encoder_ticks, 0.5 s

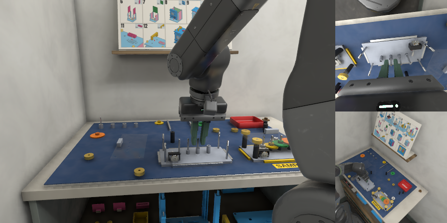R joints -47 13 116 -10 38 34, 367 198 858, 24 9 -97, -34 94 1, 14. Torso joints 319. Base. Camera -165 143 1074, 94 25 -25, 26 -97 0
1515,2194,3367,1931,2484,2440,14,319,0,0,2048

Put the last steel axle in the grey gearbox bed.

1473,2236,3245,1945,2569,2436,17,319,0,0,2048
